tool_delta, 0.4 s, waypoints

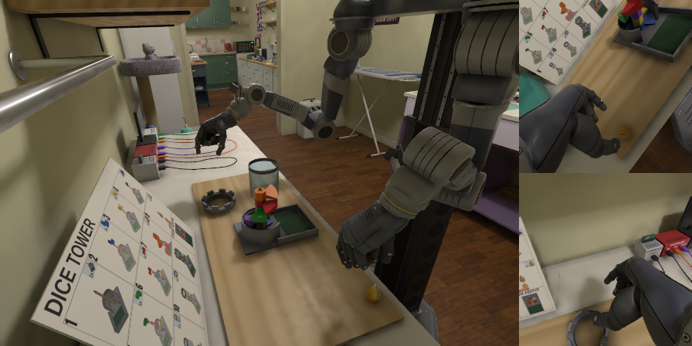R -174 321 789, -17 76 -62, -96 0 27, 35, tips 15 12 125, 15 81 126, 6 43 74, -10 40 66, -21 39 59. L 191 396 384, 23 97 1, 97 -23 -5, 35, tips 15 -12 124, 15 -81 125, 6 -44 74, -10 -40 66, -21 -39 59. Base. Camera 502, -2 46 89, 100 4 0

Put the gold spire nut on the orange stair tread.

R500500500500500500501t500500500i500500500m500500500r500500500l500500499 L491519511497499493501t500500500m500500499r500500500l500500500 B500500500
